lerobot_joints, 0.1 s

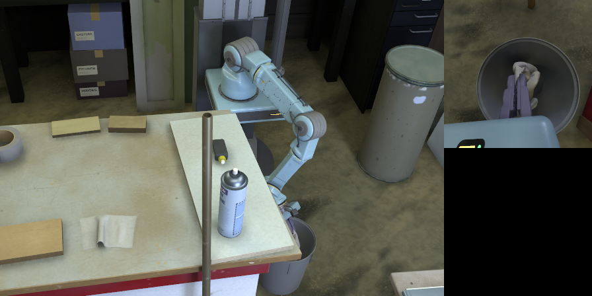R joints -28 97 -16 99 143 74 -5, 523 146 335, 57 39 -73, 57 -82 0, 2. Torso joints 359. Base. Camera 1818 -486 2034, -72 18 -67, 19 98 6
{"j1.pos": -28.1, "j2.pos": 97.2, "j3.pos": -16.4, "j4.pos": 99.1, "j5.pos": 143.0, "j6.pos": 73.7, "j7.pos": -4.6, "grip.pos": 3, "t1.pos": 358.8, "forward.pos": 0.0, "left.pos": 0.0, "turn_left.pos": 0.0}

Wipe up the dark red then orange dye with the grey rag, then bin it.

{"j1.pos": -27.5, "j2.pos": 102.9, "j3.pos": -16.0, "j4.pos": 91.7, "j5.pos": 144.8, "j6.pos": 71.4, "j7.pos": -3.8, "grip.pos": 0, "t1.pos": 357.6, "forward.pos": 0.0, "left.pos": -0.2, "turn_left.pos": 0.0}
